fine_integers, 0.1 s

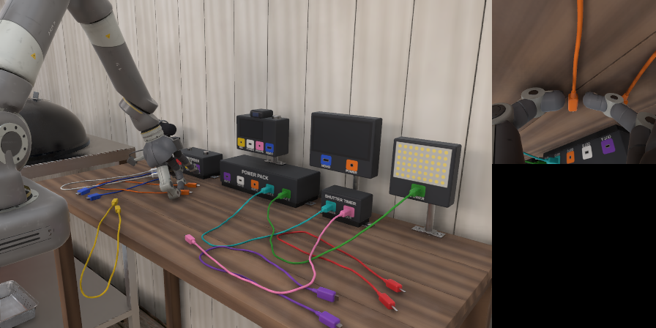R 570 149 6, 28 -23 -93, 77 63 8, 21, tips 0 -23 157, 30 125 157, 0 22 161, -30 124 157. Base. Camera -116 -783 392, 70 67 -25, 69 -72 0
57044,14922,621,12092,25001,-1203,2146,0,-2322,15702,3034,12471,15702,0,2154,16055,-3034,12443,15721,0,0,0

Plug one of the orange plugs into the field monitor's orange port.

57126,14920,439,12090,24994,-1165,1998,0,-2212,15810,3034,12443,15638,0,1895,16056,-3034,12433,15730,-1,0,-1
